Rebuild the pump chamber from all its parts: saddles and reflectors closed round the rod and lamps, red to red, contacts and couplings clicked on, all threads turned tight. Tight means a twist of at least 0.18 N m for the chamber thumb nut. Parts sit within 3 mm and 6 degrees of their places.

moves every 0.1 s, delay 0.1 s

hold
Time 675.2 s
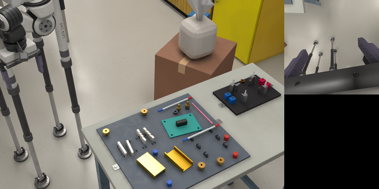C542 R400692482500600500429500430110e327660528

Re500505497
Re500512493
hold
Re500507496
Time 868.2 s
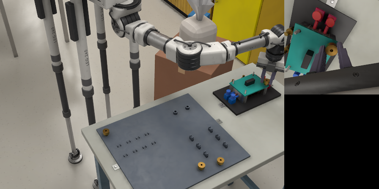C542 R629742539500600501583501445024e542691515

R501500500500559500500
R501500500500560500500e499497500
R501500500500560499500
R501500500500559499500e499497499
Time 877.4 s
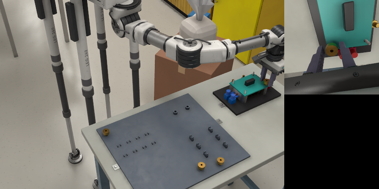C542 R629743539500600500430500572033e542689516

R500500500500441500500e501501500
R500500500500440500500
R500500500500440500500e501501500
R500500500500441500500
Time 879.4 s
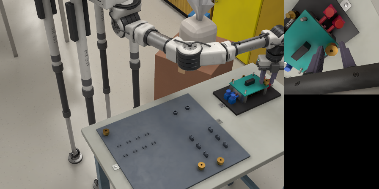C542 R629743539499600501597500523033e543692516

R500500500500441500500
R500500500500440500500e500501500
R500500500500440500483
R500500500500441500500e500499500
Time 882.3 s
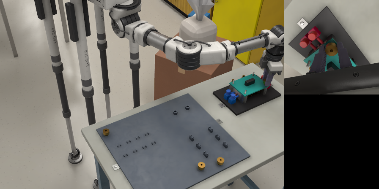C542 R629743539500600501484501401025e542690515

R501500500500560500500e500500500
R501500500500559500500
R501500500500559500500e499497500
R500500499500559500500
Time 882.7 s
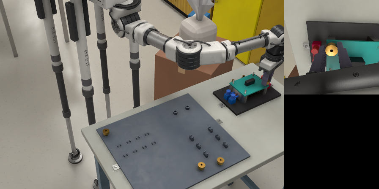C542 R629743539500600501416501445025e542690515

R500500499500560500500e500496500
R500500499500560500500
R500500500500560500500e502498501
R500500500500559500510
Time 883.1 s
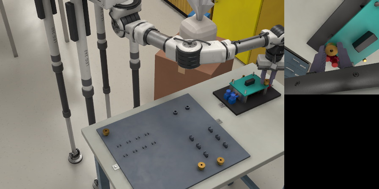C542 R629743539500600501403500526025e542690515

R500500500500559500508e501495501
R500500499500556500500
R500500499500537500500
hold
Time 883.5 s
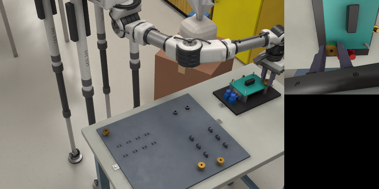C542 R629743538500600500444500583033e542689515

hold
R500500501
hold
R500500500500500500500
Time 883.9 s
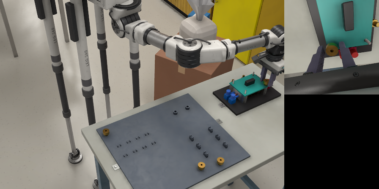C542 R629743539500600500446500584033e542689515

R500500500
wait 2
R500500500500477500500
R500500500500454500500e501502500
R500500500500441500500
R500500500500441500500e500500500
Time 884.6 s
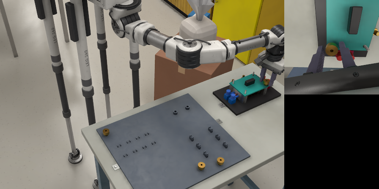C542 R629743539500600500417500556033e542690515

R500501500500441500500
R500500500500441500500e500500500
R500500500500440500500
R500500500500440500500e500500500
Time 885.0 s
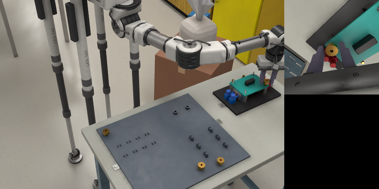C542 R629743539500600501403500476033e542690515

R500500500500440500500
R500500500500441500500
R500500500500441500500e500501500
R500500500500441500500
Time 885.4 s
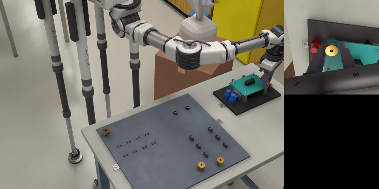C542 R629743539500600501453501412033e542691515

R500500500499440500500e499497500
R500501500500440500500
R500500500500441500500
R500500500500441500500e500501500
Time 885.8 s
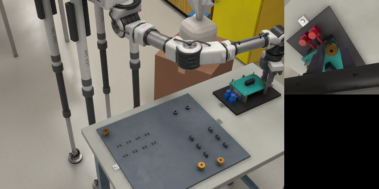C542 R629743539500600501534501406033e542692515

R500500500500441500500
R500499500500440500500
R500500500500440500500e502500501
R500500500500441500500
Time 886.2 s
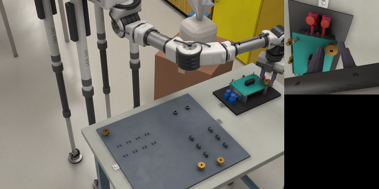C542 R629743539500600501593501462033e542692515

R500500500500441500500e499497500
R500500500500441500500
R500500500500440500500
R500500500500440500500e500502500
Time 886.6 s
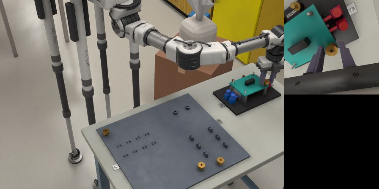C542 R629743539499600501590500543033e543692516

R500500500500441500500
R500500500500441500482e500499500
R500500500500441500500
R500500500500444500500e500499500
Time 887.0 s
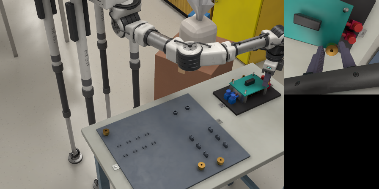C542 R629743539499600500529500596033e543692516

R500501500500464500500
R500501500500485500500
hold
hold
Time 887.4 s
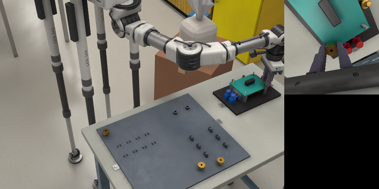C542 R629743539500600500486500599025e543692516

hold
hold
R500501500500523500500
R500501500500547500500e500499500
R500501500500559500500
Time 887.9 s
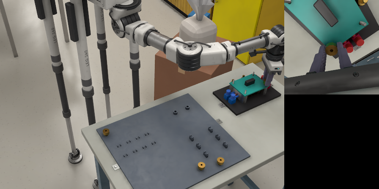C542 R629743539499600500516500599025e543692516

R500501500500560500500e500498500
R500501500500559500500
R500501500500559500500e498500499
R500501500500559500500
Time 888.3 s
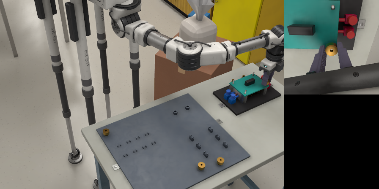C542 R629743539499600501584500554025e543692516

R500501500500560500500e498497499
R500501500500560500500
R500501500500560500500
R500501500500559500500e499501499
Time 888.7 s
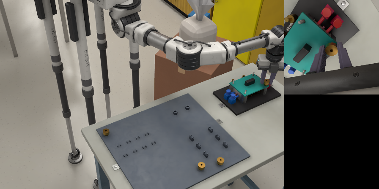C542 R629743539500600501596501473025e542692515

R500501500499559500500
R500501500499559500500e500497500
R501501500500560500500
R501501500500560500500e499498500
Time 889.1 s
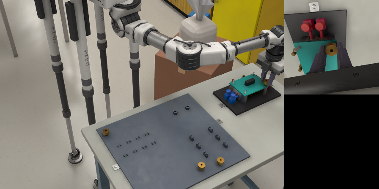C542 R629743539500600501545501411025e542691515

R501501500500560500500
R501501500500559500500e499497500
R501501500500559500500
R501501500500559500500
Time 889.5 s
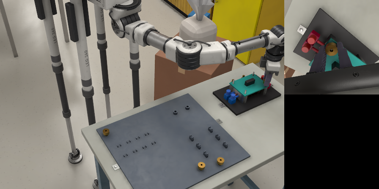C542 R629743539500600501465501406025e542690515

R500501500500558500500e501500500
R500501500500545500500
R500500500500498500500
hold
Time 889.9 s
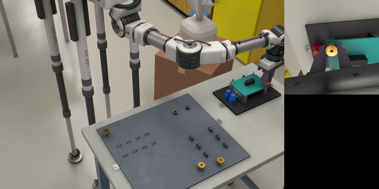C542 R629743539500600501424500435024e542691515

hold
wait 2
R500500500500502500500
R500500500500505500500
R500500500500505500500
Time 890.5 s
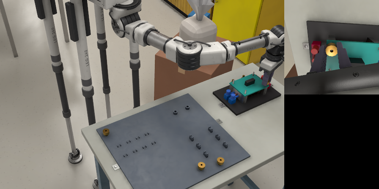C542 R629743539500600501431500428023e542691515

R500500500500504500500
hold
hold
R500500500500502500511
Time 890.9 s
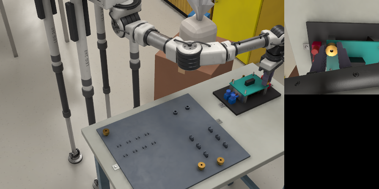C542 R629743539500600501428500430023e542691515

hold
hold
hold
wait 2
R500498500
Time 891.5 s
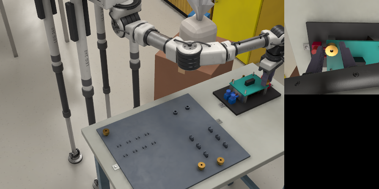C542 R629743539500600501428500431034e542691515

R498487499500499500500
R494476498500497500504
R480478493500491500500e484488487
R465488488500485500500e469492476
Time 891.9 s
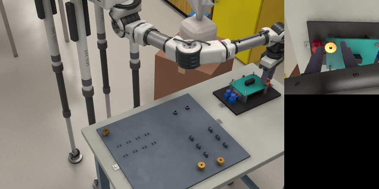C542 R627737538500600501430501429038e540688513

R455498483500482500500e461497471
R453501483500481501500
R453503483500481501500
R453504483500481501500
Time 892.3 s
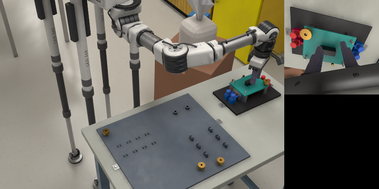C542 R610735532500600500450500414038e523688502

R453504483500481501500e455504480
R453504483501481501500e455503483
R453504483501481501500
R453504483500481500500
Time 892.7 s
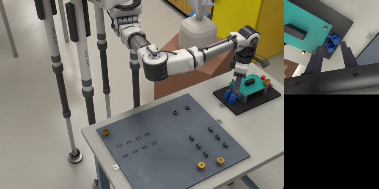C542 R591737525500600500474500403038e504690495

R454503483500481500500
R454503483500481501500e451504493
R454504484500481501500
R453504483500481501500
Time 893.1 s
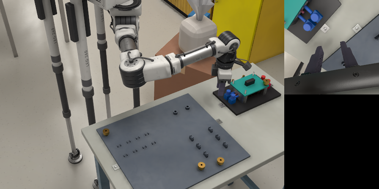C542 R572738518500600500501500400038e484693491

R453503483500482501500
R454503483500482501500
R454503483500481500500
R454503483500481500500
